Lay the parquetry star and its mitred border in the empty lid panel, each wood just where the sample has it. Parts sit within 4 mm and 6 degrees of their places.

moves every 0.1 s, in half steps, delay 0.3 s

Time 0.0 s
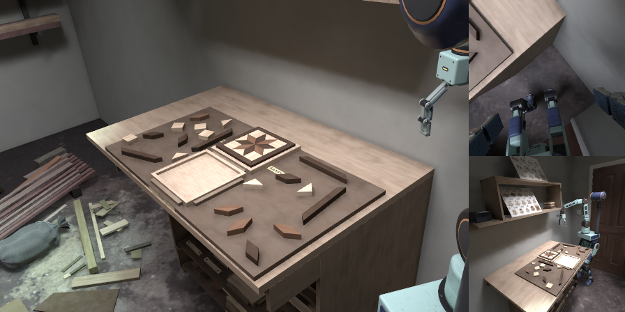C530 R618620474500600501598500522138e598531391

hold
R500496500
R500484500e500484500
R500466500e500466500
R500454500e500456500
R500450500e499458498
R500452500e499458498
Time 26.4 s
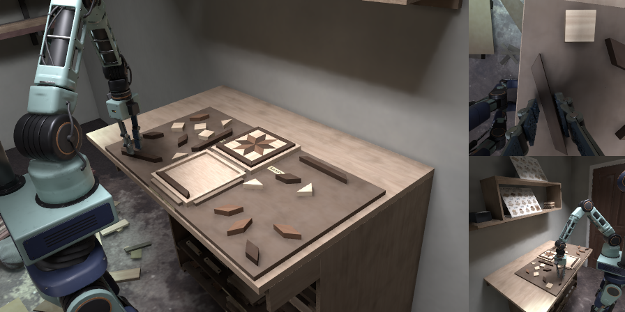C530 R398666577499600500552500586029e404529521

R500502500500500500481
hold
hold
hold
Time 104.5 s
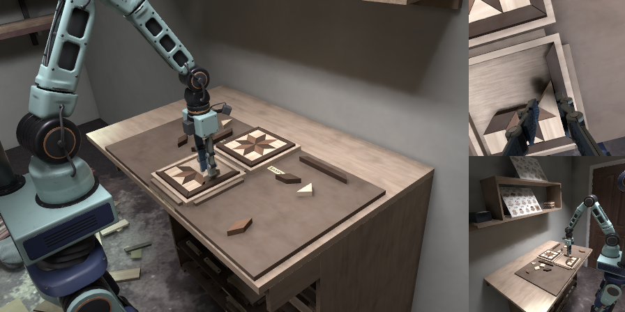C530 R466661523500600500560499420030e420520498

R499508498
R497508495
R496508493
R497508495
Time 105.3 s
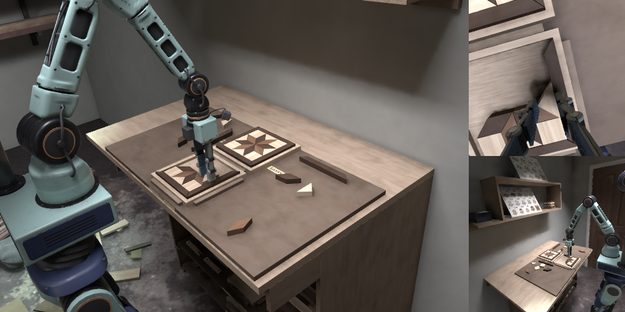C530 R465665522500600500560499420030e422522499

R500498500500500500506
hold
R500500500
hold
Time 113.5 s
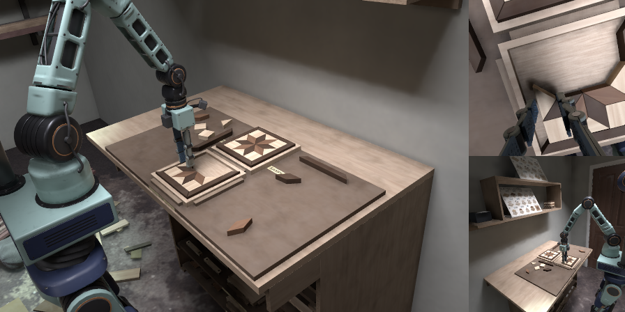C530 R446665546500600500560500420034e412523510

R500494500
R504486500
R519482494500504500500
R541484486500510500505
R571488476500518500500
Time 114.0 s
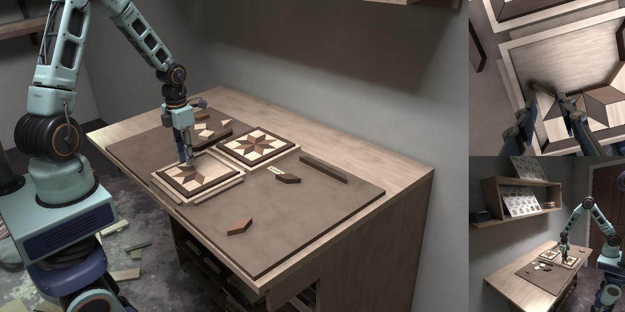C530 R447664546500600500560500420036e412523510

R596494467500524500500
R610498463500526500500
R610500463500528500500
R612500462499528498500
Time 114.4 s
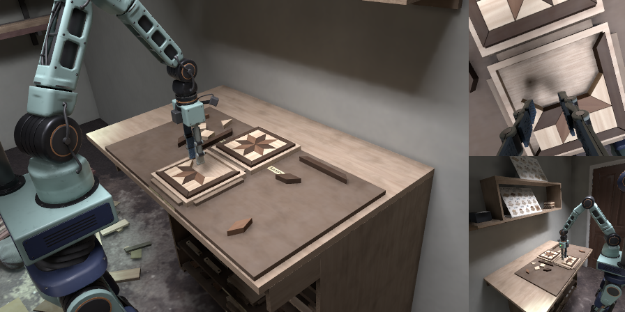C530 R458661542500600500551500414041e414522507

R613500460499528498500
R614500461499528498500
R610502463499528498500
R608504464501528497500
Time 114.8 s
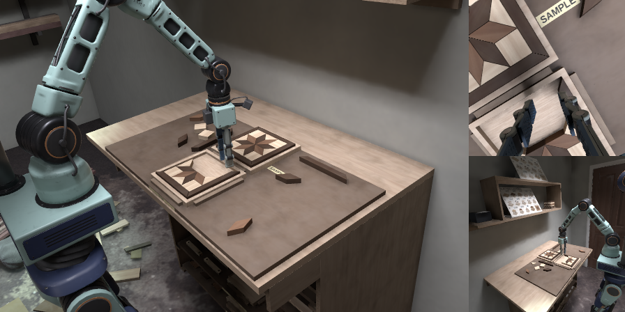C530 R483661534500600500532500405041e426528507

R610506463501528497500
R604506464500526500500
R592508469500522500500
R563508478501516497500
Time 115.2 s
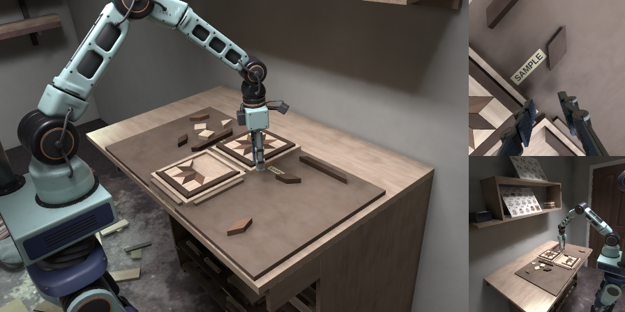C530 R507661525500600500512500401041e439536506

R533506489501508497500
R511502496
hold
hold
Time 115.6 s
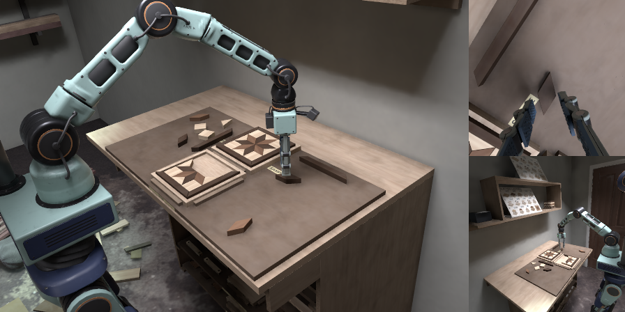C530 R524663519499600500497500400041e451547505

hold
R500508500
R500518500
R500524500
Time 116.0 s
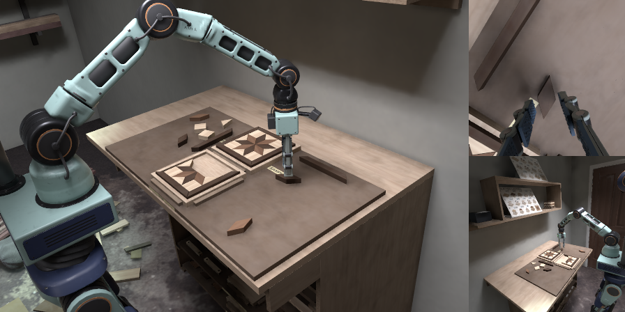C530 R525663519500600500497500400041e452548504

R500522500
R500516500
R500510500
hold
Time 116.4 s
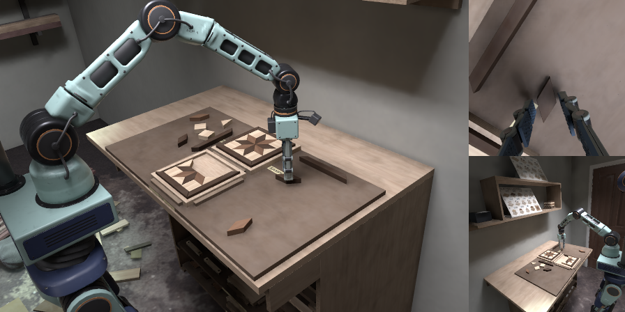C530 R525667519500600500497500400041e452549505

hold
R500500500500500500481
hold
hold
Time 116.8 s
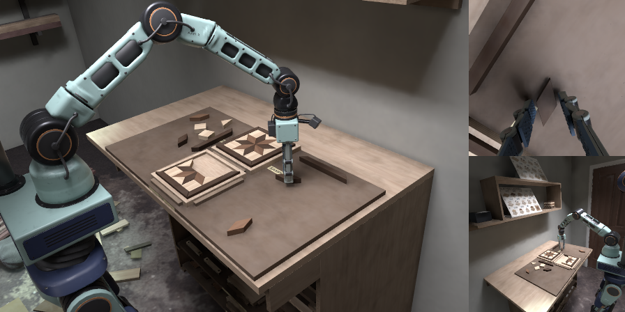C530 R525668519500600500497500400041e453551505

hold
hold
hold
R500496500
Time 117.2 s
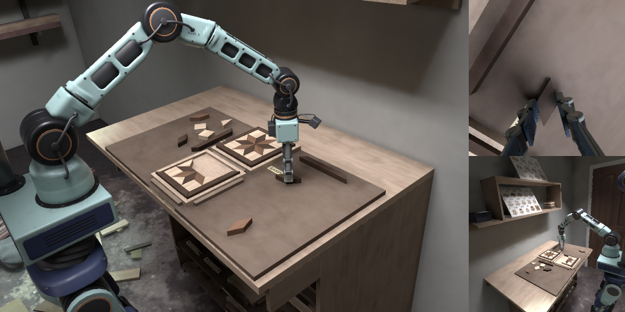C530 R525668519500600500497500400030e453551505

R500484500
R498472501
R489464501
R477462504500502500500
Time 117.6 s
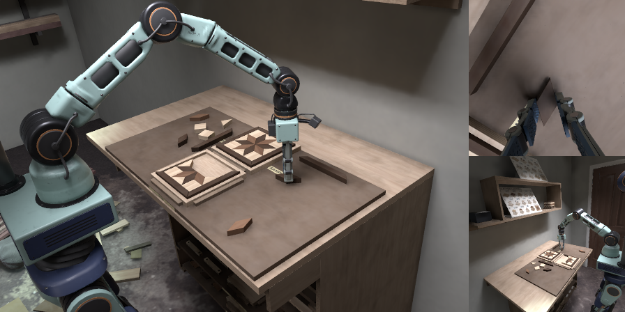C530 R525668519500600500497500400030e453551505

R448472509500504500500
R420484513500504500500
R401494516498504501500
R395496518498506501500
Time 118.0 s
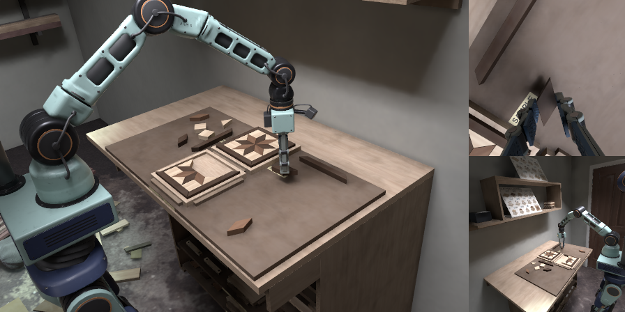C530 R521660520500600500496500400030e449545504

R393500519498506501500
R391500518501506502500
R391502518501506502500
R393502519499506503500
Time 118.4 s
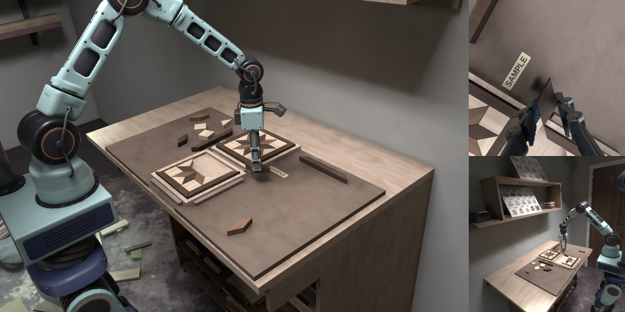C530 R500659523501600500492500400030e437534506

R400504517499504503500
R412504515501504502500
R439504509
R466504505498502501500
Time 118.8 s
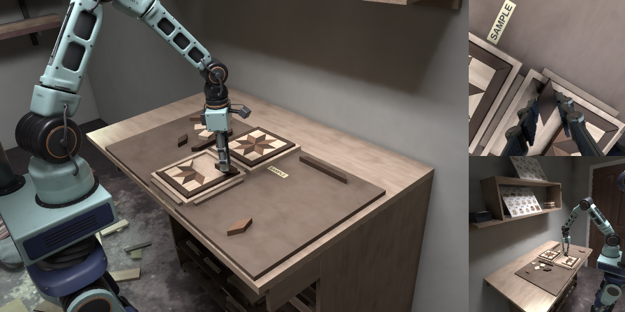C530 R476660527500600500488500401030e423525506

hold
hold
hold
R500500500
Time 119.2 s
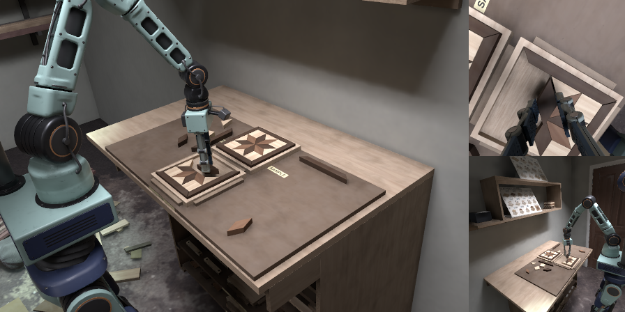C530 R464661529500600499486499401030e416522505

hold
R500504500
R500508500
R501510502
R500510500
